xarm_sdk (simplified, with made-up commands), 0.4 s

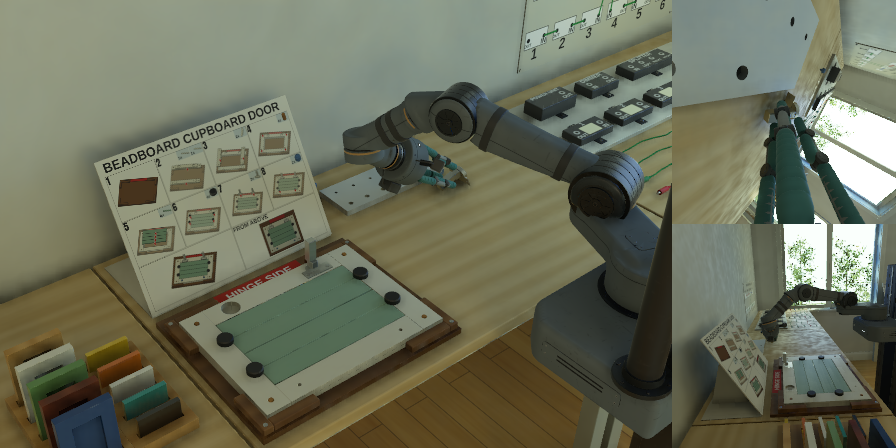R 660 -131 813, 1 -82 -57, 87 -27 42, 32. Base. Camera -551 1122 1906, 64 -50 -58, -62 -79 0
arm.set_servo_cartesian([659.5, -131.3, 813.0, 143.7, 45.4, 45.1])
arm.set_gripper_position(214)
base.move(0.0, 0.0, 0.0)

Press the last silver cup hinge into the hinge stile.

arm.set_servo_cartesian([659.9, -132.8, 811.5, 143.8, 45.3, 45.2])
arm.set_gripper_position(81)
base.move(0.0, 0.1, 0.0)
